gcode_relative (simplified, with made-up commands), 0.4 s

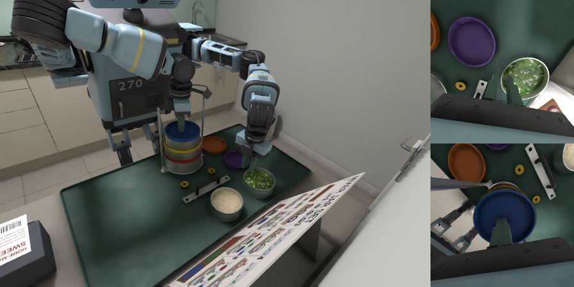R 403 5 161, 1 0 -100, 92 -39 0, 0. L 606 156 67, 0 1 -100, 98 19 1, 18. Base. Camera 953 -313 572, -60 53 -59, 61 79 9

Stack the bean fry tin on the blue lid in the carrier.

T2 G91 G1 X0.3 Y-0.4 Z-17.1
